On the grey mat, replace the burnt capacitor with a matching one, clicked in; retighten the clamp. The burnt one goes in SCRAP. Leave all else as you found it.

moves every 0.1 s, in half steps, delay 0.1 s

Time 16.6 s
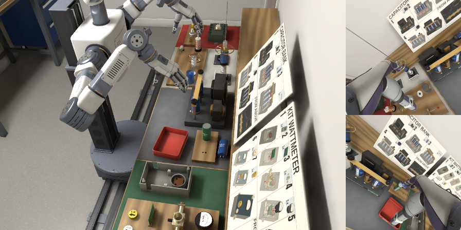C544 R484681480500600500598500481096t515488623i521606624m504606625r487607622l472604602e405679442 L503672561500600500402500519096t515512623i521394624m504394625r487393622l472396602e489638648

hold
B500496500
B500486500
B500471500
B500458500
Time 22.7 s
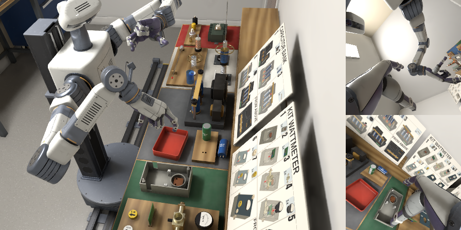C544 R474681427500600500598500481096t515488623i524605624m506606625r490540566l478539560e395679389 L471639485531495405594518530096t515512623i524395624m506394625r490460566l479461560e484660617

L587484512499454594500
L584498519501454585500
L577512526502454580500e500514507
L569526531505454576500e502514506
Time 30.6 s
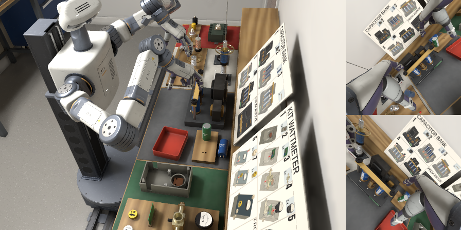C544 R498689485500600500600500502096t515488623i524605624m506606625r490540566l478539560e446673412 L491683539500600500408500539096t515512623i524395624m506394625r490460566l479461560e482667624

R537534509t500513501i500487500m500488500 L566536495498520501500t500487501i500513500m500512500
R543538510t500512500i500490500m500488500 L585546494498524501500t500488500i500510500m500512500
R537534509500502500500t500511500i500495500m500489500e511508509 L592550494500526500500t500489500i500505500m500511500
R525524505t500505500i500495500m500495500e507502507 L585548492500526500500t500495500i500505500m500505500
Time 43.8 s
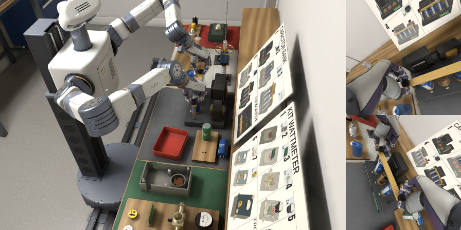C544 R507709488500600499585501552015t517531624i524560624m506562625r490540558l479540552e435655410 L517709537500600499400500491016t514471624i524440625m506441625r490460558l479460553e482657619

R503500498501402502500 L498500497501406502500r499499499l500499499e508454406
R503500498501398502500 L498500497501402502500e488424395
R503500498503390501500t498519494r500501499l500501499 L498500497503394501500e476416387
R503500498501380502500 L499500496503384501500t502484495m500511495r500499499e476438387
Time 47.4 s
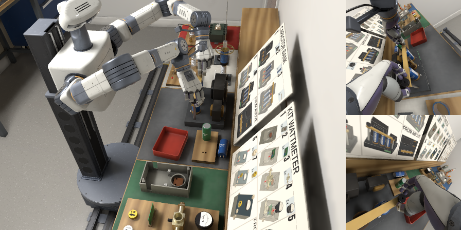C544 R508709488500600501538501408030t516524625i524569625m507569625r490540566l478539559e451638443 L517709537500600501501499600030t514476624i524431625m506430625r490460566l479461559e479672632

R498500501498534501500
L497500499500506500500
hold
hold
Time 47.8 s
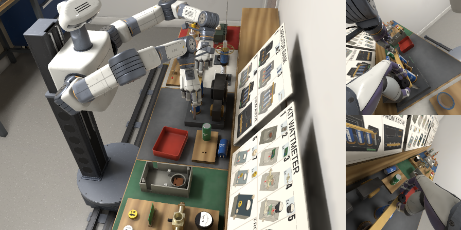C544 R507709487500600500515500401030t516524625i524569625m507569625r490540566l478539559e454638450 L517709537500600500524500597030t514476624i524431625m506430625r490460566l479461559e483675627

hold
Rt499505500i500495500m500495500 Lt501497500i500504500m500504500
R500500500501498502500 Li500505500
R500500500501496502500t500505500i500495500m500495500 L500500500502496499500t501497500m500505500
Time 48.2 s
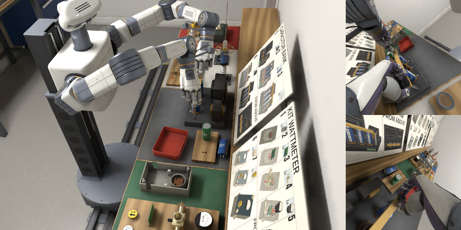C544 R507709488500600500515500401025t515527625i524567625m507567625r490540566l478539559e454638450 L517709537499600500524500597027t515474624i524432625m506432625r490460566l479461559e483675627

R500500500500496500500t500505500i500495500m500495500 Lt500497500i500505500m500505500
R500500500500494500500t500500499i500495500m500499500 L500500500500494500500i500505500m500505500
R500500500500492500500i500495500 L500500500500492500500t500502500i500505500m500505500
R500500500500486500500t500505499i499498500m499497499 L500500500500488500500m500505500
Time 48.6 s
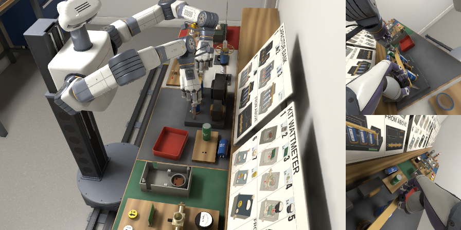C544 R507709487499600500519500402019t515528625i524562626m507564626r490540566l478539559e454638450 L517709537500600500521500598020t515473624i524438626m506438625r490460566l479461559e483675627

R498500501500478500500t501513498i499497499m499494498r500500498l501500499 L500500500500478500500t501497500i499502500m500501500
R498500501500448500500t501514497i499496498m500493498r500500497l501500497 L501500502500448500500t501489498i499505498m500503498r500500498l500500499
R497500499500416500500t501514496i499495497e467496438 L501500502500418500500t502482496i498508497m500506496r500500497l500500497e466462539
R499500498500400500500t500515495i499494497m500492497r500500497 L498500501499404498500t502482495i498510496m500508496
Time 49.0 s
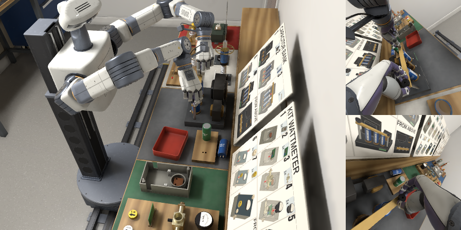C544 R507709488499600500543500410016t516531625i524561625m506563626r490540564l479539557e452638446 L517709537499600501495499600017t514472624i524439626m506439625r490460565l479461559e481674630

R499500498500400500500t499513496i499494498r500500497l501500498 L499498498499404498500t502483495i498511496m500509496r500500497
R502500499500402500500t499516495i498493498m499491496l501501498e457524413 L499500498500406500500r500500497l501499498e482450502
R502500499502400499500t499518494i498492498r500500497l500500498 L500498500500404500500t504483495l501499498
R501500497502400499500t499519494m500491496l500500498e454542413 L499498498500402500500i498510497r500500497l501499498
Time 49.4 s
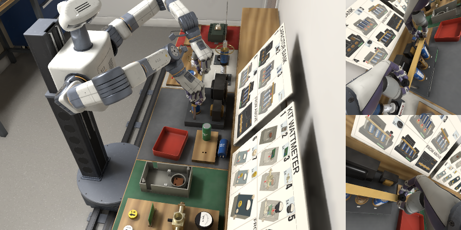C544 R507709488499600499591501459016t516531624i523560625m506562625r490540561l479540555e445640430 L517709537499600500435500576016t513470624i524440625m507440625r490460562l479460555e475664635

R501500497502400499500r500501497l500500498 L499498498500402500500l500500498
R501500497500402500500l500501498 L499498498500404500500r500500497l500500498e518448436
R501500497503402501500 L499498498500404500500
R502500496503406501500t498519494r500501498l500501499 L499498498502406499500t505483495r500499498l500499498
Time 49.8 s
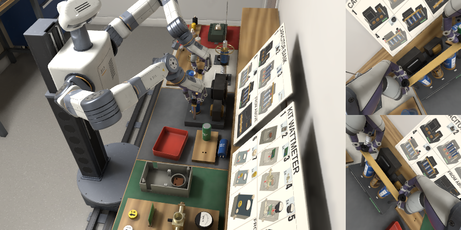C544 R507709488499600498597501526015t516531624i523560625m506562625r490541558l479540552e437650415 L517709537500600499402500519016t513471624i524440625m507439625r490460559l479460553e476654627

R503500498502408499500 L499500498503410501500e520460410
R503500498502408499500 L501500497501410502500e512456406
R503500498503404501500r500501499l500501499 L499498496501406502500m499509496r499499499
R503500498501402502500 L499498496501402502500e512476406
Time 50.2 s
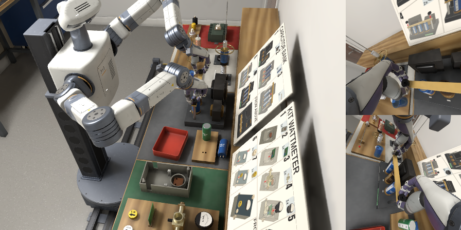C544 R507709488500600499562501579016t516531624i523560625m506562625r490541556l478541552e437661408 L517709538500600499409500458016t514471624i524440625m507440625r491459557l479459551e480646611

R504500499501394502500 L499500496501396502500e506476400
R504500499501384502500 L501500497501388502500t505483495r500499499e492462393
R504500499501376502500 L501500497501380502500e491474398
R506500501501372502500 L499498496501376502500
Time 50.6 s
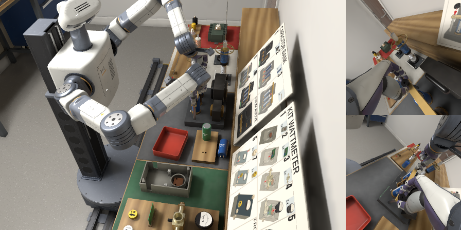C544 R507709487501600499491501600016t516531624i523561625m507563625r490542556l478542551e447671413 L517709538501600499461500408016t514471624i524440625m506440625r490458556l478459551e480640592

R505500504501386502500t497518494i499492497r499501500 L499498496499390503500
R505500504499410503500 L502500496499414503500e512520463
R502500503499426503500 L499500496499430503500e489490454
R502500503499434503500 L499500496499436503500e465460432
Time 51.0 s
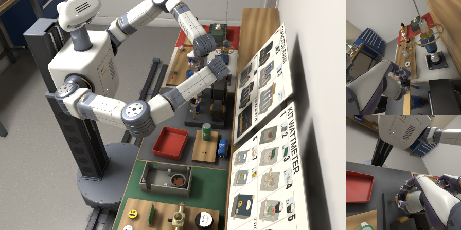C544 R507709487501600500428501569016t516531624i524561625m507563625r490543556l478542551e460675429 L517709538501600500529500404016t514470624i524440626m506439625r490458556l478459551e482642580

R502500503499454503500 L502498496498454501500e463462440
R502500503498478501500
hold
hold
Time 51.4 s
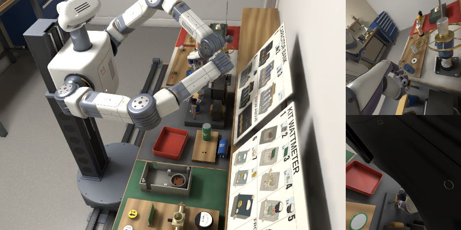C544 R507709487501600500412501547015t515531624i524561625m507563625r489543556l478542551e464675437 L517709537501600501553500415016t514470624i524440626m506439625r490458556l478459551e476636570

R501500504500502500500t497515495i499493498m499491497 L502500496498502501500t505486496i498509497m499508497
R502500506500504500500t499506498i499497499m500496499 L502500496498504501500t502494499i499504499m500503499
R503500505501510502500t500499500i500501500m500501500 L501500497498510501500t500501500i500499500m500499500e505504508
R502500503501520502500t500497500i500503500m500503500 L501500497498520501500t500503500i500498500m501497500e508506516
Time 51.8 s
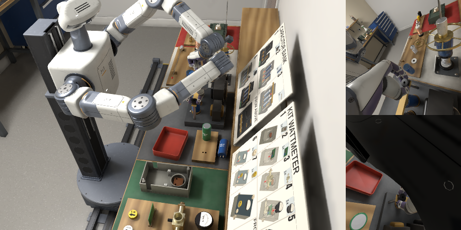C544 R507709487501600500413501549017t515530624i524561625m507563626r489543556l478542551e464674436 L517709537501600501552500414017t514470624i524439626m506439625r490458556l478459551e476636570

R502500503500560500500t500496500i500505500m500505500e475498454 L502500499499558503500t500505500i500496500m500496500e508504531
R501500504500600500500t499494500i499507500m500506500r500498503l500499503 L502500499499596503500t500506500i500492499m500493499r500500503l500500502
R499500498501624502500i499506500m500504500r501497504e431494402 L498500497500618500500t501503500m500493499r500501504l500501503
R496498498503628501500t500498500i499503500m500501500r500498506l501498506 L495498496500624500500i500496500m500496500r500503504l501502506e490480569
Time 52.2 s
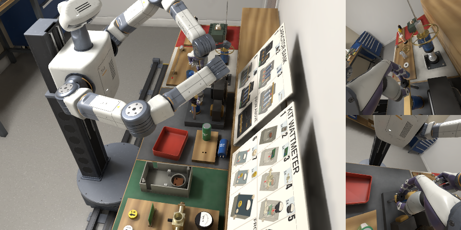C544 R508709488501600499445501583028t515525624i524568625m507569626r490542558l478541552e460674428 L517709538500600500508500400028t514476624i524432625m506433625r490458558l478459552e477636576

R497498499502628499500l501499503 L497498499500622500500r500501505l500502505
R499500503502624499500r500500502l501498503 L501500502500618500500l500500503
R502500503503616501500r500500502l501499503e431454454 L501500502500608500500m500501500r500500504l500500502
R500498500503604501500r500500502e443436475 L500500500500598500500r500500502l500500502
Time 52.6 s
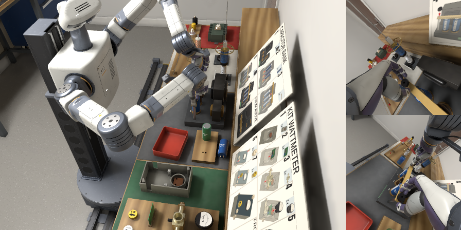C544 R507709487500600498527502596030t515524624i523570625m507570626r490540562l479539557e445671412 L517709537500600500431500428031t515476624i524430626m506430625r490459563l478460557e475633591

R498498501502596499500r500500502 L500500500500592500500r500500502
R498498501502594499500r500500502l500500501 L501500502499590498500
R501500502502592499500r500500502e483432521 L501500502498588501500r500500501l501500501e488530591
R501500502500594500500 L501500502498588501500
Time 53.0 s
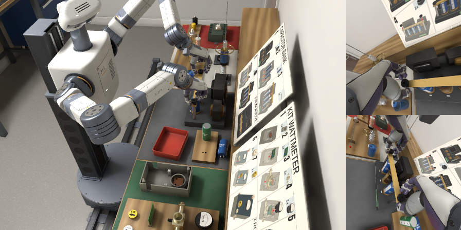C544 R507709487500600499581501559030t515524624i523570625m507569626r490540565l479539559e436658409 L517709537500600500401500484031t515476624i524430626m506431625r490459565l478461559e473636609

R500500500500596500500 L501500502500592500500
R501500502500598500500 L501502502500594500500e491554580
R501500502500596500500 L501502502498592501500
R500500500499596498500e536448580 L500502500498590501500
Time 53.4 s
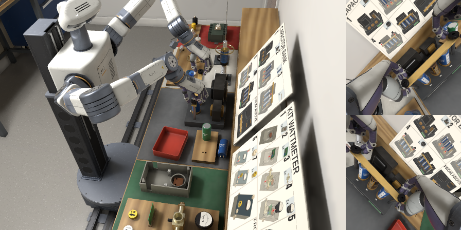C544 R507709488499600500600501497030t515524624i523570625m507569626r490540566l479539559e437646417 L517709537500600501411500546031t515476624i524430626m506431625r490459566l479461560e471645625

R502500499497594499500 L503500501498588501500e512570540
R502500499498596501500 L502500499498590501500e528594527
R501500502499598503500 L503502501498594501500e539616512
R501500502499604503500 L503504501499598503500e547618488
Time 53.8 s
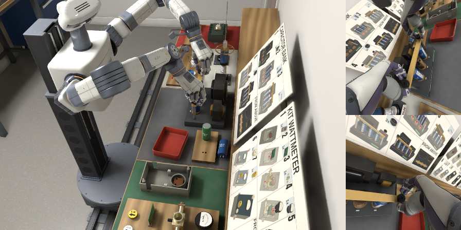C544 R507709487500600500577500437030t515524624i523570625m507569626r490540566l479539559e444637433 L516708537500600500455500589031t515476624i524430626m506431625r490459566l479461560e473659634

R500500500499612503500 L501502502501608502500e552596459
R498500501498602501500 L500500500498598501500
R498502501498562501500 L499500498498560501500
R498502501501522502500 L499500498500522500500
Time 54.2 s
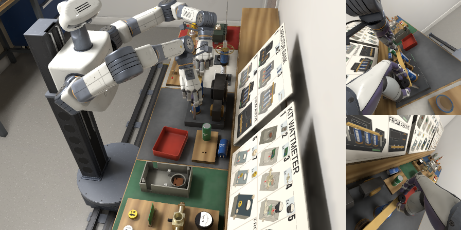C544 R508709487500600500519500402030t515524624i523570625m507569626r490540566l479539559e452636450 L517709537500600500520500598031t515476624i524430626m506431625r490459566l479461560e482678628

hold
hold
hold
hold
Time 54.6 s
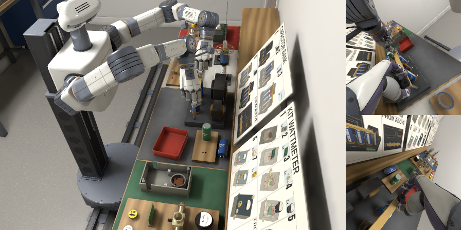C544 R507709488500600501515501401030t515524624i523570625m507569626r490540566l479539559e453637451 L517709537500600500524500597031t515476624i524430626m506431625r490459566l479461560e484678626

Rt500505500i500496500m500494500 Lt500496500i500506499m500504500
R497500499500498500500 L500500500500498500500
R500500500500496500500t500505500i500496500m500494500 L500500500500496500500i500506500m500505500
R500500500500494500500t500505500i500495500m500494500 L500500500500494500500t500497500i500504500m500505500
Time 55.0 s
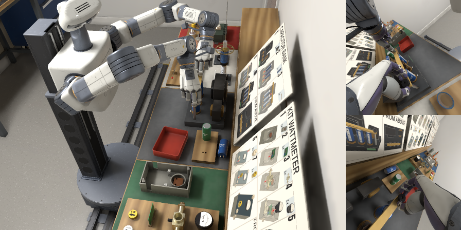C544 R507709488500600501516501401022t515528625i523566625m507564626r490540566l479539559e453637451 L517709537500600500524500597023t515473624i524435625m506434625r490459566l479461560e484678626

R500500500500494500500t500499500m500497500 L500500500500494500500t500497500i500504500m500505500
R500500500500492500500t500499500i500495500m500499499 L500500500500492500500t500501500i500505500m500505500
R500500500500488500500i500495500 L500500500500488500500i499500500m500505500
R500500500500476500500t500505499i500499500m500496499e489492491 L500500500500478500500t501495499i499502499m500501499l500500499
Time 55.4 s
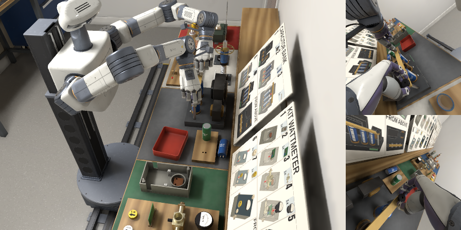C544 R507709487500600500521500402020t515528625i524562626m507563626r490540566l479539559e453637451 L517709537500600500519500598020t515473624i524439626m506439626r490459566l479461560e483678627

R501500502500446500500t501512497i499497498m499493498r500500498l500501498 L501500502500448500500t502486497i499504498m500503498r500500498l500500498e480482528
R498500501500414500500t501516495i499495497m499492497r500500497l501500497 L498500501500416500500t502482496i499507498m500504497r500500497l500500497e466456539
R498498501500398500500t501515496m500492497l501500497 L497500499500400500500t502487497i499506498
R500498500500396500500i499494498r500500497l501501497 L499500498500400500500t502486497i498508498m500506498r500500497l501500497
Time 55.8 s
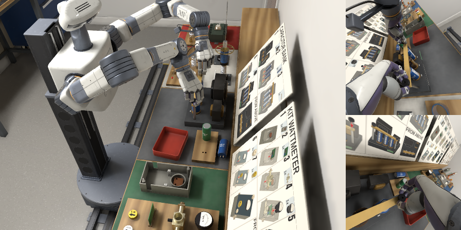C544 R507709488499600500560501420016t516530624i523561625m506562626r490540564l479539557e449635444 L517709537500600501477499597016t514470624i524438625m506439625r490460564l479461558e479674632

R500500500500398500500t500515496i499493498m500491496r500500497l501500498e457526409 L499500498500402500500t503485496i498509497m499508497r500500497
R500500500502398499500t500516495i499493498m499490496l500500498 L499500498499400498500t504483495l501499498
R500498500502396499500t500518494i499493498r500500497l500500498e456546412 L499500498499398498500t505482494r500500497l500500498e507450464
R499500498502398499500t500519494i499492498m500490496l500500498 L499500498500402500500l500500498
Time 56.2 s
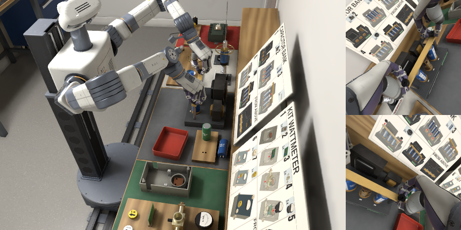C544 R507709488499600499598501479016t516530624i524561625m506561625r490540561l479539555e441640426 L517709537499600500420500560016t513470624i524439625m506439625r490460561l479460555e476665634

R499500498500402500500r500501497l500501498 L501500497502406499500m500508496r500499497l500500498
R502500499500406500500t499518494l500501498 L501500497502408499500e526456423
R502500499500408500500 L501500497502408499500
R502500499502410499500t499517495i498494498r500501498l500501499 L501498497501410502500i499509497m500508497r499499498l500499499e519456413
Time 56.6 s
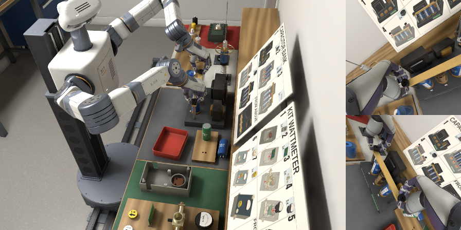C544 R507709488500600499590501545016t516530624i524560625m506561626r490541558l479541552e435651412 L517709537500600499400500500016t513470624i524439625m506440625r490459558l479460553e479657623

R502500499501408502500t499519494i498493497l500501499 L501500497501410502500e514458409
R502500499501404502500r500501499 L501500497503408501500
R502500499500400500500r499502499 L501500497503404501500t506483495r500498499l500499499e500452402
R502500499500390500500 L501500497501394502500e484434388
